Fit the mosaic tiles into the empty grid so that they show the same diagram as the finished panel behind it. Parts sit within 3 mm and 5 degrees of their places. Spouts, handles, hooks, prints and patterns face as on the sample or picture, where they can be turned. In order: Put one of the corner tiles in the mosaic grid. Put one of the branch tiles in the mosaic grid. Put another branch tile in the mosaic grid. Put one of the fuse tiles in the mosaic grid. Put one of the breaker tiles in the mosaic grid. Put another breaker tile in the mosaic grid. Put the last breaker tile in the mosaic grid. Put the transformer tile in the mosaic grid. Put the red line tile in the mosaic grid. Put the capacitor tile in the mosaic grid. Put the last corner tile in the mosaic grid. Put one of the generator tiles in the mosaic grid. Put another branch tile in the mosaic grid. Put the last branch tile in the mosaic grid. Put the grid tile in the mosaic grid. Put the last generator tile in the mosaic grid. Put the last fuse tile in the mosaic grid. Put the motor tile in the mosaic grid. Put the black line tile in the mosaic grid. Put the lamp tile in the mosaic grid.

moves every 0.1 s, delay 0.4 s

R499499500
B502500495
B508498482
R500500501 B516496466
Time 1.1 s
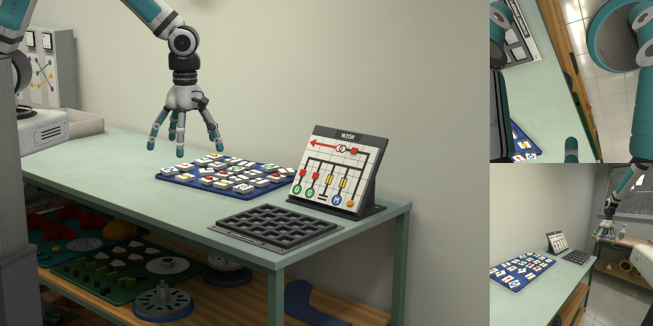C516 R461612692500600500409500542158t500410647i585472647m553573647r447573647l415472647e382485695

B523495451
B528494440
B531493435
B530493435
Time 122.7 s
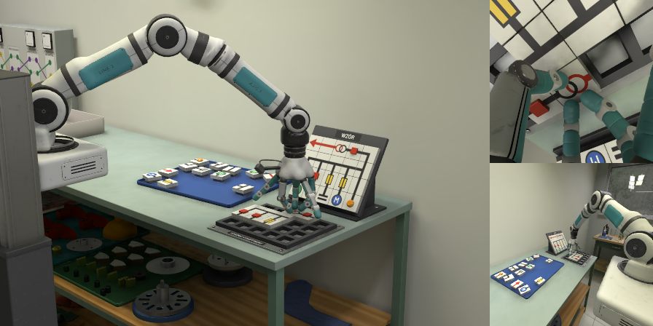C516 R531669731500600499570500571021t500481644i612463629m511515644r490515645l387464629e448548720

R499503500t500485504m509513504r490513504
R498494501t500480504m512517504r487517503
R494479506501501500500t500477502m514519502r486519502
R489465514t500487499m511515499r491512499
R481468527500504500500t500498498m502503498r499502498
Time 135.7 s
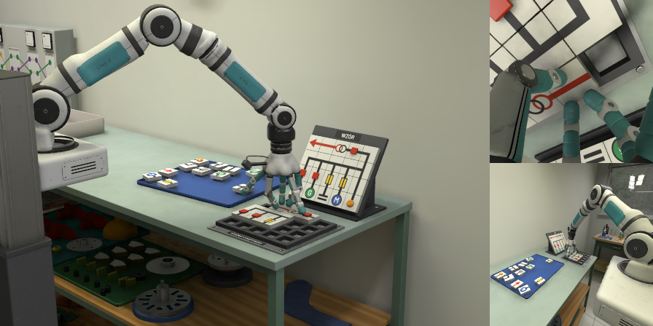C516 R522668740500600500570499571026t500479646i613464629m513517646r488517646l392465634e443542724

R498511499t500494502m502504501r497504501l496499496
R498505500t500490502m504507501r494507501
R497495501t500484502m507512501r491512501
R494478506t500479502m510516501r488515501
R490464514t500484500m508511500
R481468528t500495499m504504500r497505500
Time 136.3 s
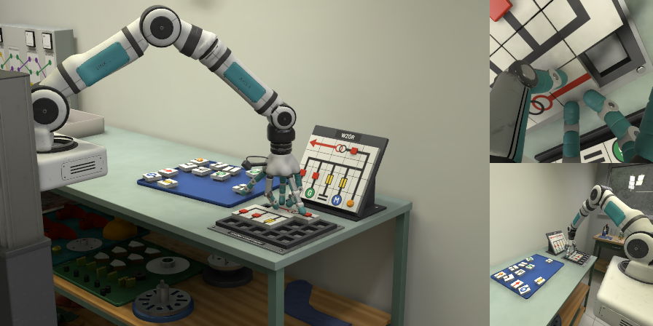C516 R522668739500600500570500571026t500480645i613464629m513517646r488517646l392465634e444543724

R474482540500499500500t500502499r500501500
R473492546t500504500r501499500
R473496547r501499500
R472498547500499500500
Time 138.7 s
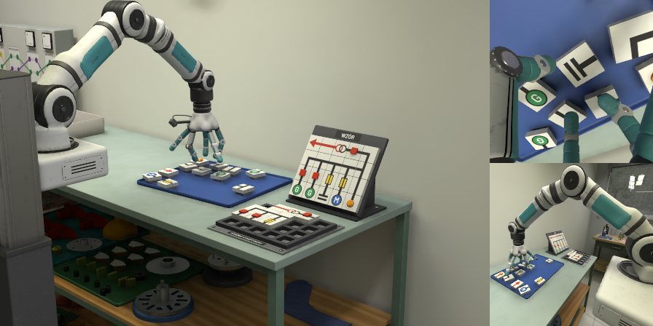C516 R462661841501600499566500575061t500462647i613464629m523531646r477531646l392465634e413543771

hold
hold
R500499499
hold
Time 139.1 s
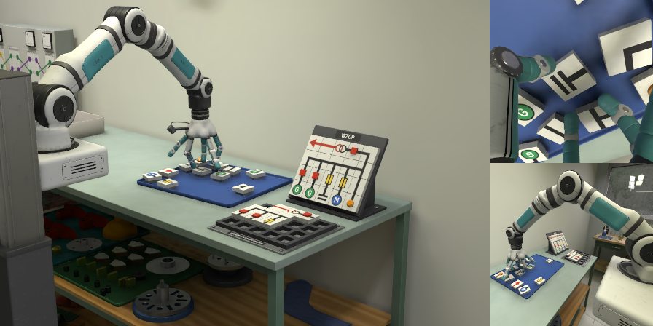C516 R461666843501600500566500575061t500462647i613464629m523531646r477531646l392465634e414546773

R501499498
hold
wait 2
R500504499
R500509498
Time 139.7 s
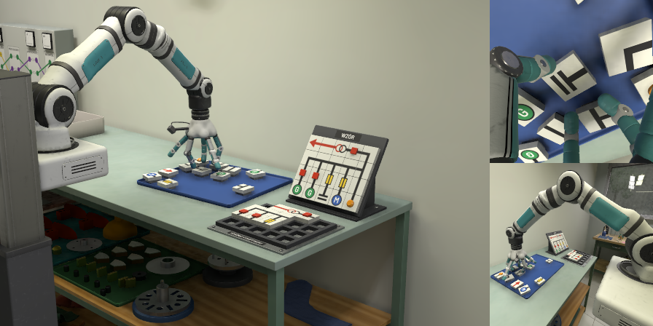C516 R462666843501600500566500575061t500462647i613464629m523531646r477531646l392465634e414546773

R500511498500499501500
R500510499
R500507499
R500504499
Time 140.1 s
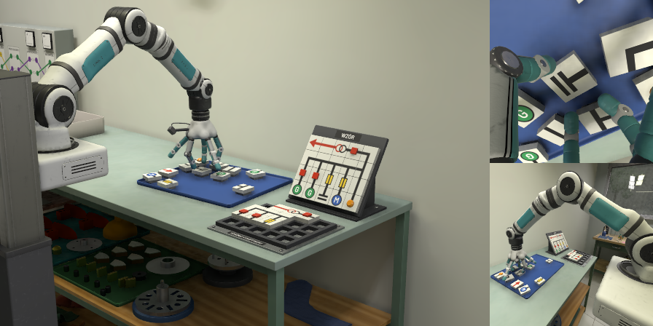C516 R462668843500600500566500575061t500462647i613464629m523531646r477531646l392465634e414546773

hold
hold
hold
Rt500506500i499500500m496495500r504495500l494498495
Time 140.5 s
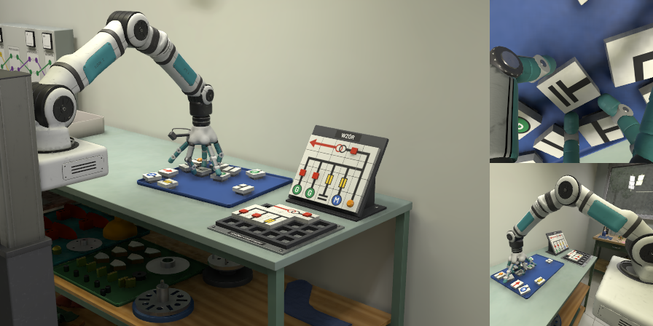C516 R462672843500600500566500575061t500462647i613464629m523531646r477531646l392465634e415549774

hold
Rt500504500r503496500l494498495
Rt500502500l494498494
Rt500503499m498496500r502497500l495498494
Rt500504499m498495500r502495500l498500498
Rt500505498m497494499r503494499l501501500
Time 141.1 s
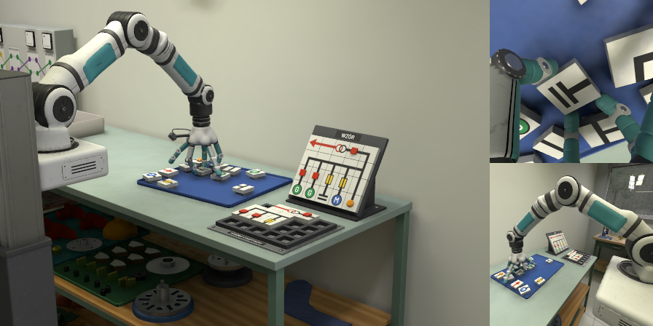C516 R462672843500600500566500575053t500466647i612464629m520528647r480528647l390464632e415549774

Rt500506498m497494498l504501503
Rt500508497m497494497r503494498
Rm498495496r502495497l501500501
hold
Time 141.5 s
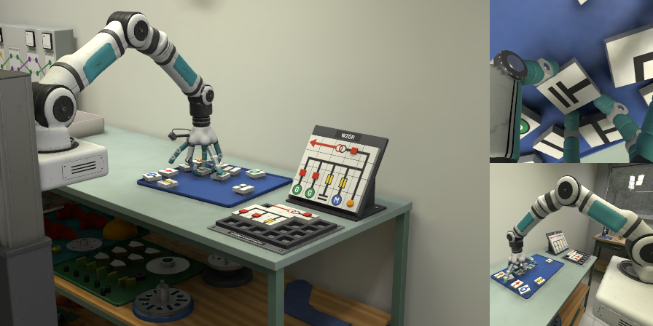C516 R462672843500600500566500575051t500466647i611464629m519527647r481527647l385462626e415549774

hold
R500491498
R500481497
R502468492500502499500
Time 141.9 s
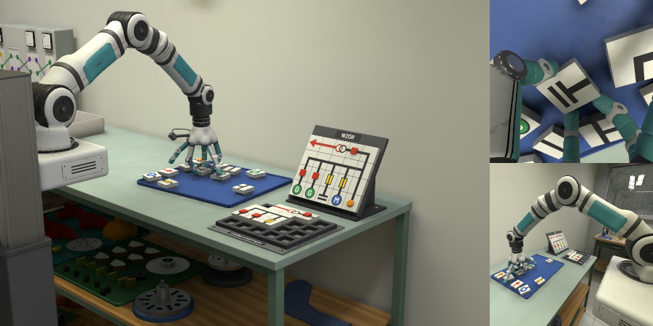C516 R462672843500600500566500575049t500466647i611464629m519526646r481526647l388463629e415549774

R504459485500503500500
R508463470500506500500
R513474458500510500500
R515486451500514500500
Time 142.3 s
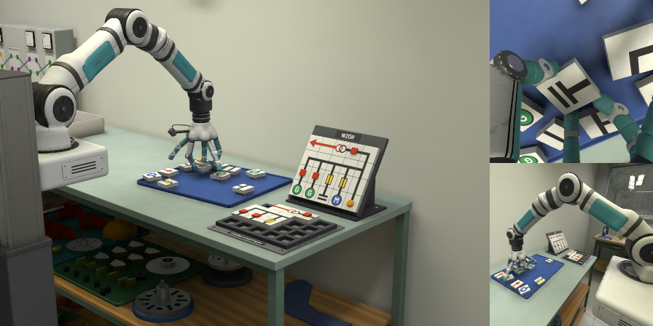C516 R462667842500600500566500575050t500466647i611464629m519526645r481526646l388463629e415547773

R515493449500516500500
R515497449500517500500
R515499449500518500500
R515499449500518500500
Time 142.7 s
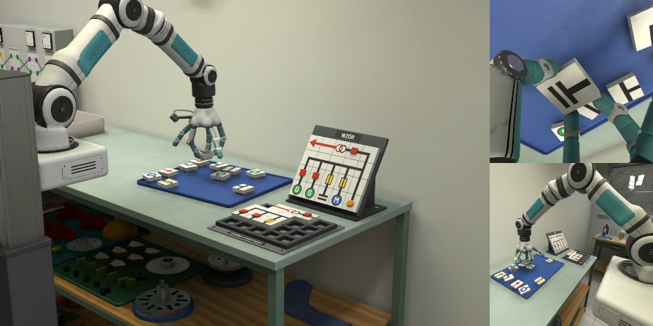C516 R466653828500600500575499567050t500466647i611464629m519526645r481526646l388463629e413535763

R515499450500518500500
R515499450500518500500
R515499450500518500500
R515499450500518499500
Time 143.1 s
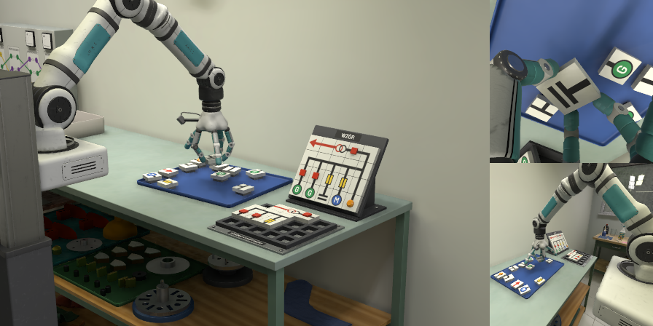C516 R473653806500600501589499545050t500466647i611464629m519526645r481526646l388463629e415527752

R515499450500518499500
R515499450500518500500
R514500450500518500500
R515499450500518500500
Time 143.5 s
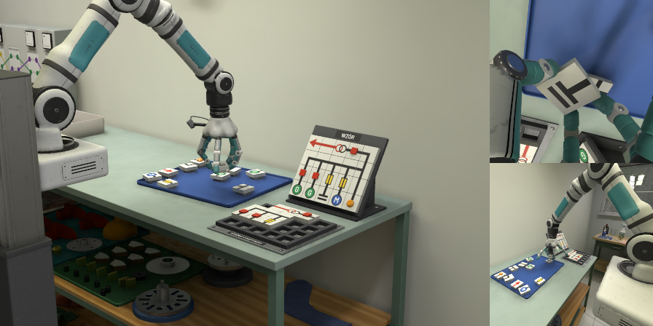C516 R480652785501600501598499519049t500466647i611464629m519526645r481526646l388463629e416522742

R514499450500518500500
R514499450500518500500
R514499450500518500500
R514499450500518500500
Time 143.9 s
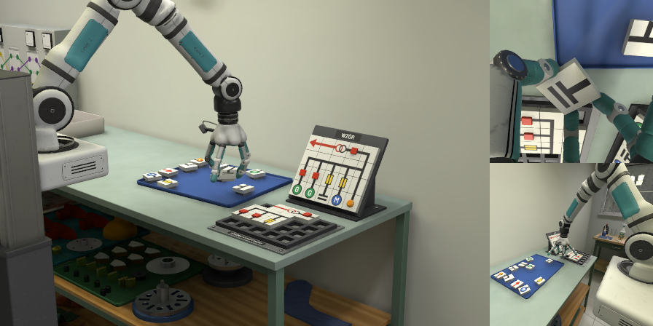C516 R486653763501600502600499491049t500466647i611464629m519526645r481526646l388463629e418520733

R514500450500518500500
R514500450500518500500
R515500450500518499500
R515503450500516499500
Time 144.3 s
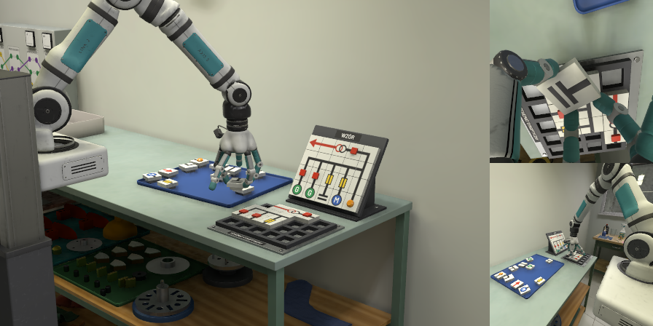C516 R493652742501600502593500464049t500466647i611464629m519526645r481526646l388463629e421519723

R514509451500514500500
R512520459500510500500
R509529468500506500500
R504527482
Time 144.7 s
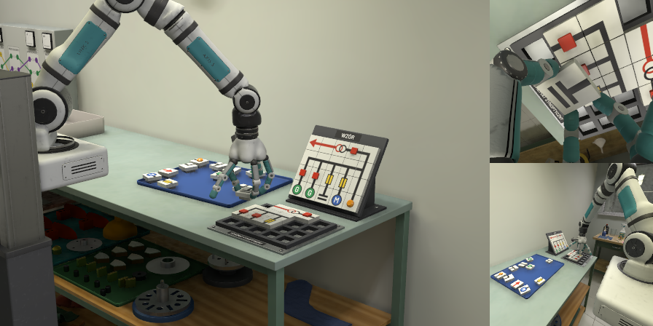C516 R500653720502600503580500440049t500466647i611464629m519526645r481526646l388463629e424520714

R501519495499501499500
R498509500
R498503501
hold
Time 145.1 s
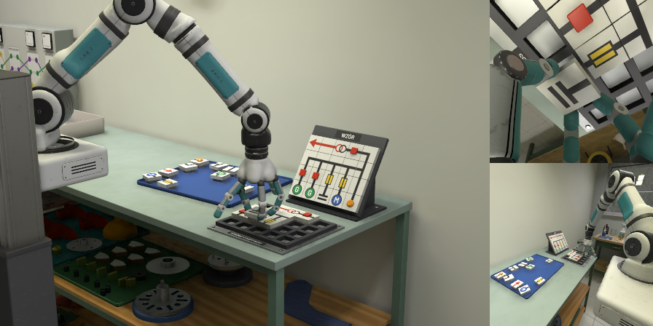C516 R505663704502600503572501430049t500466647i611464629m519526645r481526646l388463629e432527706

hold
hold
hold
R498498500
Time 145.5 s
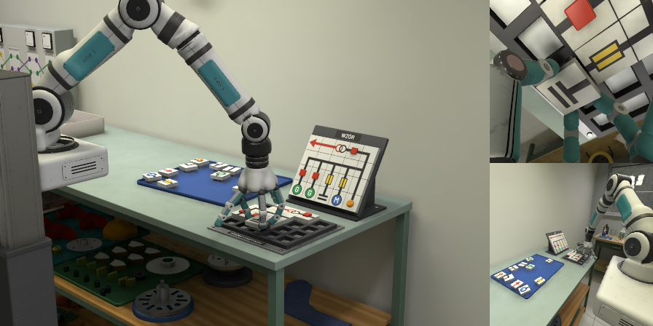C516 R505667703502600502571500430049t500466647i611464629m519526645r481526646l388463629e435530706

R497498500
hold
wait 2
R499500501501500502500
R499502501502500504500
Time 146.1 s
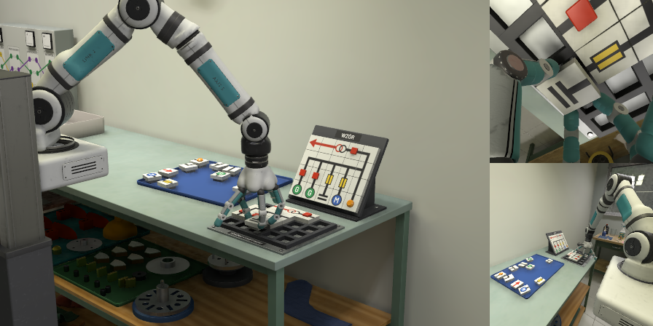C516 R505667703502600502571500430049t500466647i611464629m519526645r481526646l388463629e434529706

R499505500
R499506500
hold
R499500500
hold
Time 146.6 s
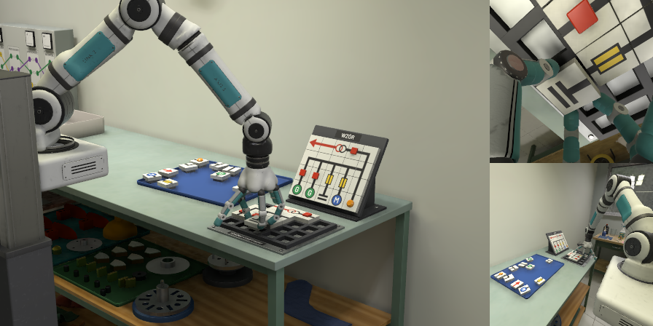C516 R505667704499600504571503430049t500466647i611464629m519526645r481526646l388463629e435530706

hold
Rt500501500m500500501r500500501
R498499500r500500501
Rt500499500m500500499r500500499
Rm500500499r500500499
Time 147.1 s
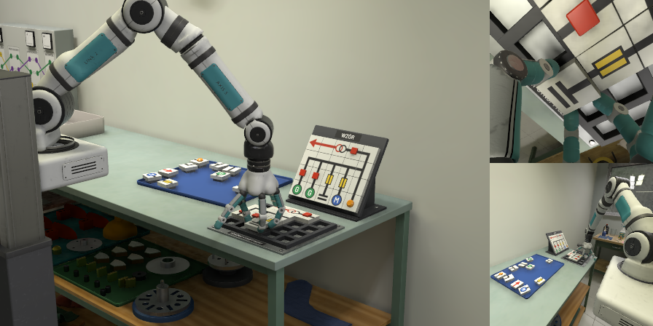C516 R505669704499600504571504430049t500466647i611464629m519526645r481526646l388463629e437532706

Rm501500499r499500499
Rt500499500m501501500r499501500
Rt500497500m502502500r498502500
Rt500495499m504505500r496505500
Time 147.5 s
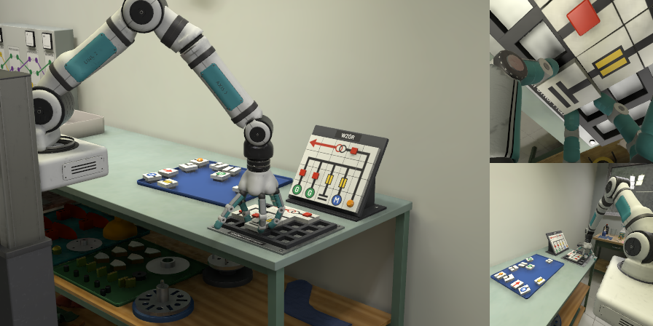C516 R505669704499600504571503430052t500466647i611464629m519528646r481527647l388463629e436532706

Ri501500500m504505500l499500500
Ri500500501m502503501
Rt500499500i500500501
Ri501500500
hold
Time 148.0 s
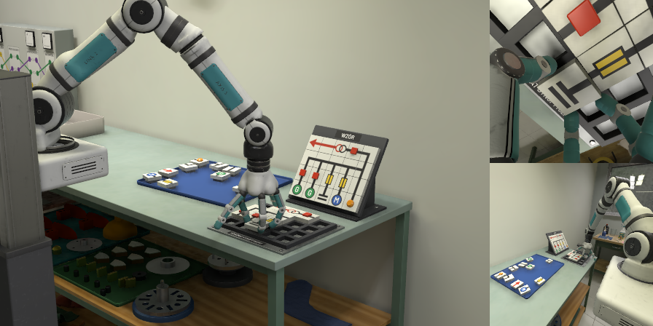C516 R505669704499600504571504430058t500462647i611464629m521530645r479530646l388463629e437532706

hold
R499487499t500503500m498498500r501498500
R499477499t500506500m496495500r503495500
R499482501498500499500t500509500m495492500r505492500
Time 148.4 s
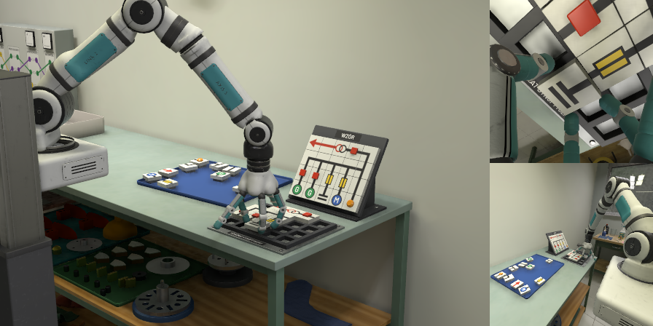C516 R505669704499600504571504430065t500460646i613463629m524533646r477533646l387463629e437532706

R498494503496501499500t500510500m494491500r506491500
Rt500511500m493491500r507491500
R499501500499500500500t500505500m497496500r503496500
R499501499t500508497i499500500m496494497r504494497l501500501
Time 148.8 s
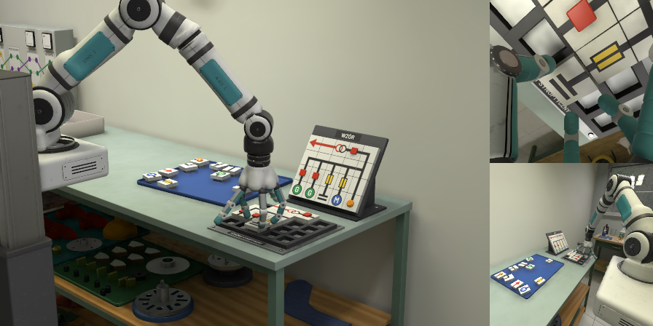C516 R505665704499600504571503430060t500462646i612464630m522531646r477531646l387463629e434529706

R499501500t500501500i501500499m500499500r500499500l500500499
R499501500t500503501m498497501r502497501
R499501500i503499497l499500499
R498502500t500502499m498498499r502498499
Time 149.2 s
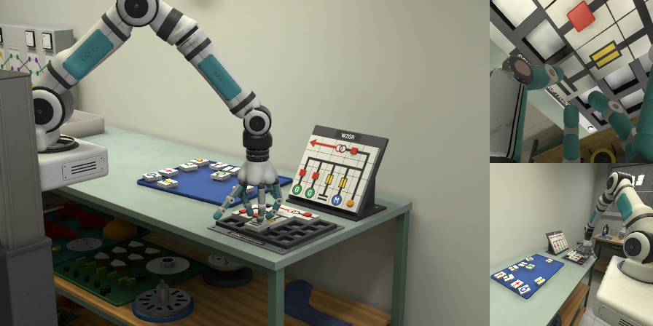C516 R505663704500600500571500429037t500474646i612464630m515522647r484522646l387463629e433528707

R498503500t500514493i500499500m492489494r508490494l500500499
R499506500t500499500i503499497m500499500r501499500l497499497
R499508500
R499512500t500493504i503499497m503505503r497504503l496499496
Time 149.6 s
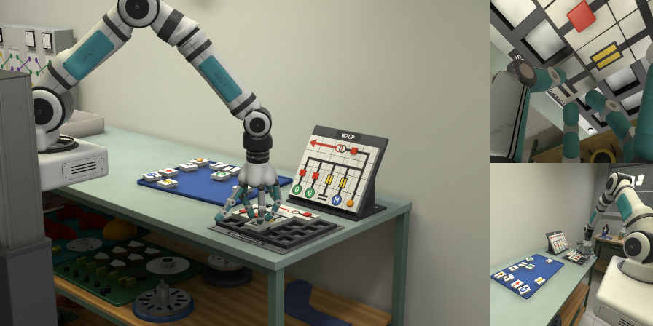C516 R505664704500600500571500430030t500478647i610465632m514519647r486519647l390464632e434529707

R499515500t500495503m503504502l496499496
R498513500m503505502r497504502
Rt500495503m503505503r497505503
Rt500494503m504505503
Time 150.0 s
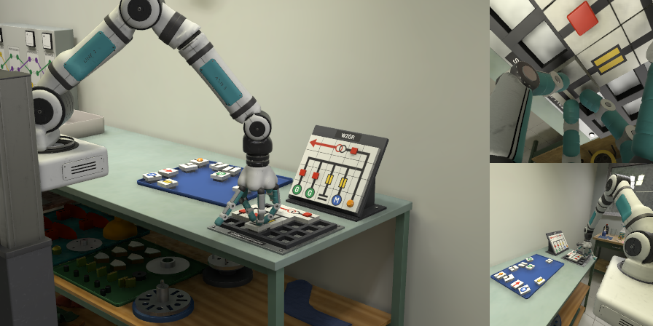C516 R505667704500600500571500429020t500482644i611464631m511514645r489515645l390464632e435530707

Rt500493504m504506504r497505504
R498510499t500490504m506508504r495508504
R498503499t500485504m509512504r492512504
R498493501t500479504m512517503r488517503
R496477509t500476502m514520502r486519502
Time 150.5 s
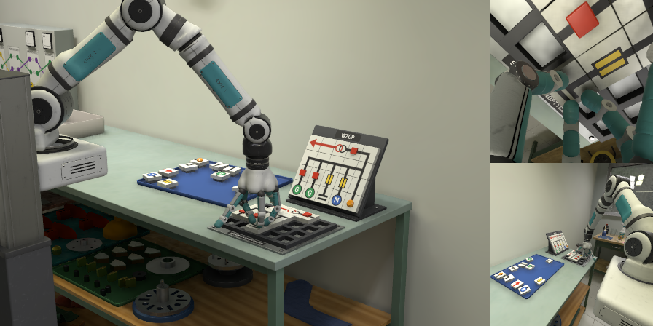C516 R505668704500600500571500429021t500482645i611464631m511515645r489515645l389464631e436531707

R492464519t500488499m509512499r491512499
R486469533500501500500t500499499m502503499r498503499
R482482545500502500500t500504499m498497499r501498499
R480492551500502500500t500504499
R480497552500502500500
